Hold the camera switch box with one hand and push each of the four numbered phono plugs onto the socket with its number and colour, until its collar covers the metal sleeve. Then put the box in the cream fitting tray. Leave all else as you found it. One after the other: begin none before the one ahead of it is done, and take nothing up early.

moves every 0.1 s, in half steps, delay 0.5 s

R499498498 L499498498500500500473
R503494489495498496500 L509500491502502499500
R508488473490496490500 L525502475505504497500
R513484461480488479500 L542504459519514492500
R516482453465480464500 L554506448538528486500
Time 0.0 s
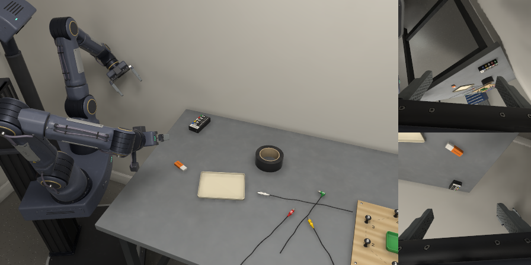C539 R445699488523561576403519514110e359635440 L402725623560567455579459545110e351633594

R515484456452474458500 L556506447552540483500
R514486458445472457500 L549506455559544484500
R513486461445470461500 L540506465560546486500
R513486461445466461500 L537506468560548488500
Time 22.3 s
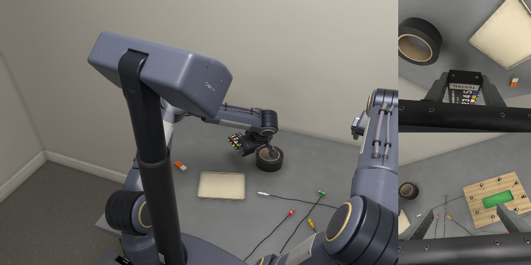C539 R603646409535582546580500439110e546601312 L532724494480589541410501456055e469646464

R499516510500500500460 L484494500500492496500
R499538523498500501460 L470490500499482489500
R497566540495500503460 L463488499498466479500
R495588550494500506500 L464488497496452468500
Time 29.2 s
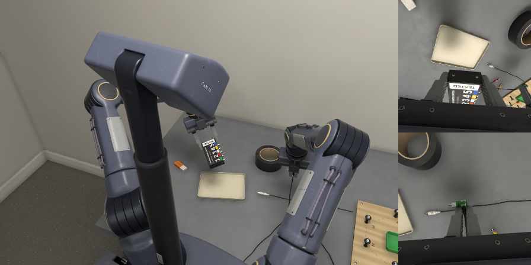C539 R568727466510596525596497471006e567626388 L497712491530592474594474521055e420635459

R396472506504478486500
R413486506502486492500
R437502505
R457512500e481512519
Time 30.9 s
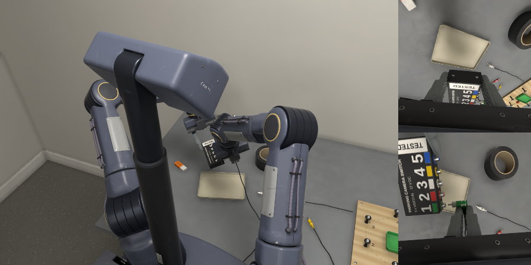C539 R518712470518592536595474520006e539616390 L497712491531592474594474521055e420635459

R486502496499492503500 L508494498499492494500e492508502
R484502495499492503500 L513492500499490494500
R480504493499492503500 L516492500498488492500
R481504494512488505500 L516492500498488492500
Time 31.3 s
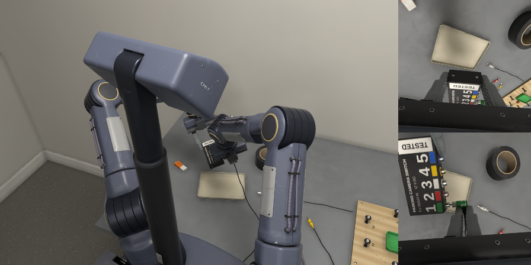C539 R516712469518592536595474520006e538616390 L497712491531592474594474520055e420635459

R481504499527486508500 L515492499498488492500
R482504501533488511500
R482502501533488511500
R482500501528490510500
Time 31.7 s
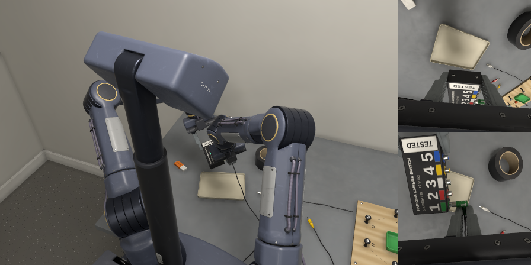C539 R515713469517592536594474522006e538616391 L497712490532591474594473522055e419636459

R480500497521492509500
R484504495515492506500e481498499
R485504497513492507500e528506510
R489502497503496505500e515504508
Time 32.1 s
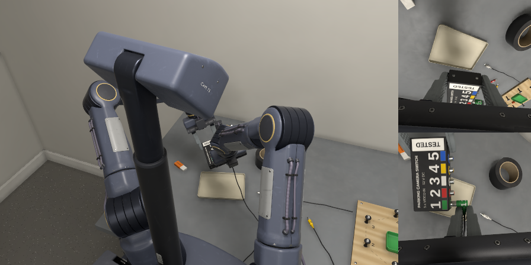C539 R515714469512585551594474523006e535612387 L497712491533591475593473524056e419636459

R485498494491498500500e476498497
R482496496487498498500e478500498
R483496498487498498500e509504504
R485496497480498497500e543512516
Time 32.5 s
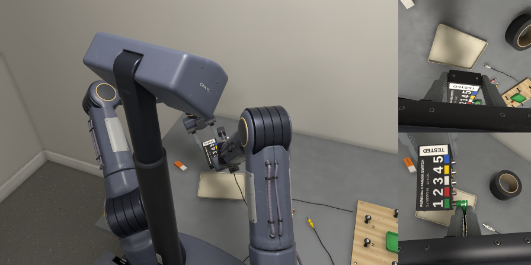C539 R514715469506576564594473522006e525610383 L497712491534591475593472524056e419636459

R485496494471500497500
R483496493467502497500
R483496493467504497500
R485496494477506499500 L511494494498494496500
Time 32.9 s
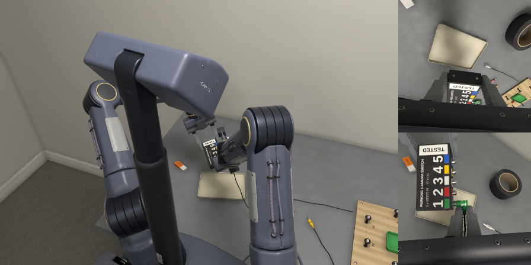C539 R514715469507578562594474522006e525610383 L497712491534591475593472524056e419636459

R494494497491504500500 L506496494499500498500
R500494500500504500500 L501498493500504500500
R505494502503504501500 L495500491500508504500
R505494502504504500500 L494500494500508504500
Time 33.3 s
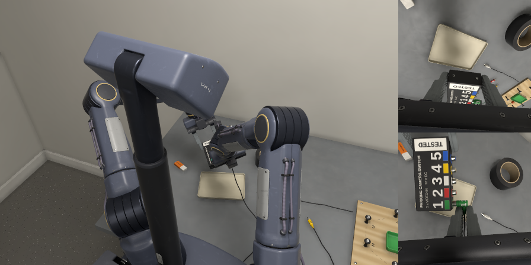C539 R514714469513588546594474524006e534613388 L497712491533591475593472524056e419636459

L495500496
hold
hold
R505498497500502500510
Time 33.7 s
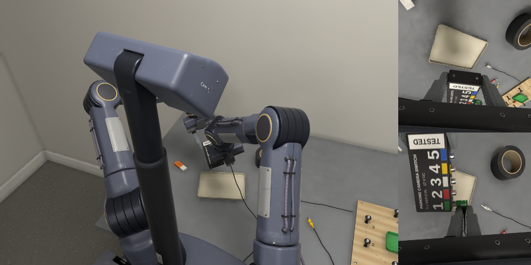C539 R514713468517592535594474522006e535615390 L497712491533591474594473522056e419636459

R505498497499502498508
hold
R504496498502500499500
hold
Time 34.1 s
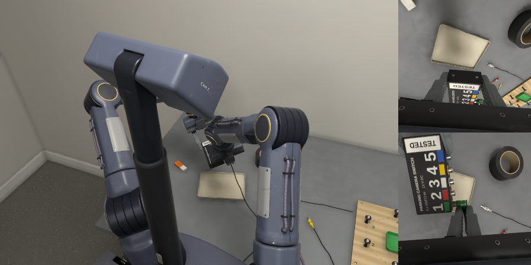C539 R514713469517592536595474520006e534615390 L497712490531591473594474520055e419636459

hold
hold
hold
R504480486500502500513
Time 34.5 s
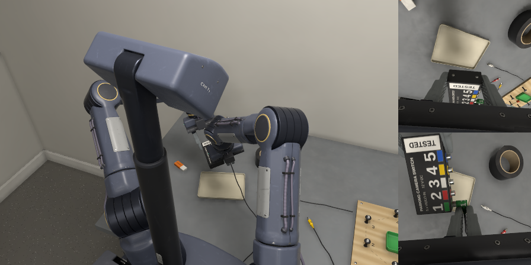C539 R514713469518592536594474520013e534615390 L496712490530591473595474520055e419636459

R510462472500504500500
R535452451502512504500
R560460438505522509500 L504496495502502499500
R584488432506534515500 L511500487504504495500
R594522438509546520500 L515502478511510492500
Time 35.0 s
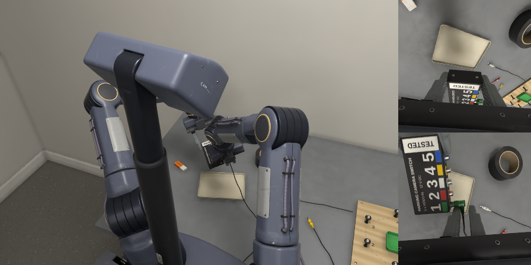C539 R514713469518591536595474520015e534615390 L496712490530591473595474520055e419636459

R591546449509552520500 L519504476523520483500
R586558453509556520500 L522502477532528476500e466494484
R584568457508560514500 L521502480539532472500e460496481
R579574462507560508500 L519500481545534474500e464494479
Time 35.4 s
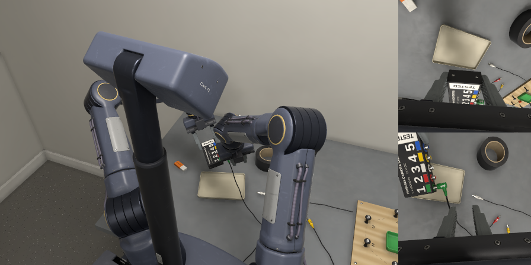C539 R524704458518591536597478507027e539608380 L497712490530592474595474518055e420636459

R575582466505554504500 L517500482547534477500
R571590468505548502500 L518500483548536479500
R558586478505536502500 L518500483548536479500
R543576486504522503500 L518500483549536478500
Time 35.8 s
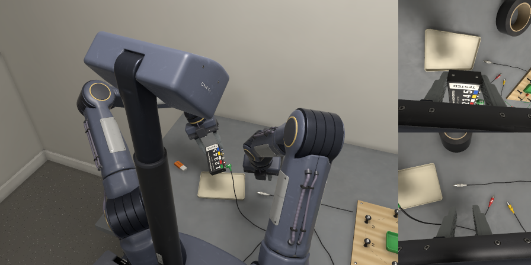C539 R543715448518592535594494467027e545605373 L501713486539591486592460496055e415634456

R527558495503510501500 L520498482549534478500
R517540498 L519498481548532479500
R506518499 L517496482542526482500
R502506499 L516498483535520485500
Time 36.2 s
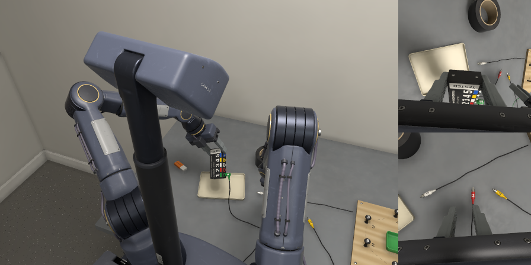C539 R557731442527592530578498437027e538611384 L504714483551586503580453463055e409632452

L516498480532516487500
L516498480532514487500e584442484
L516494480535512488500e566470496
L513500482527508492500e544490506
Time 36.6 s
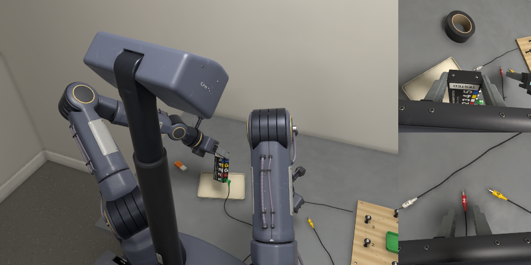C539 R564745441529591528570500429027e530620396 L509714479569570519556465425055e406631449

L512502480519506497500e533498507
L509502486509504500500
L505498493
hold
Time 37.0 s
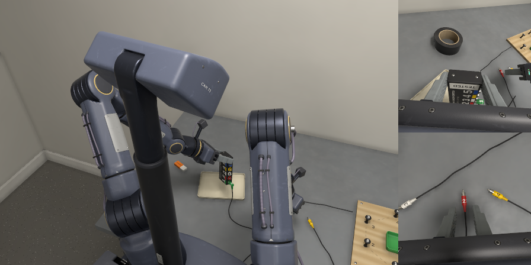C539 R564745441529591529571500429027e529621397 L512714475578558526544480412055e420619445

hold
R505512502500500500495
R510526506
R513536511
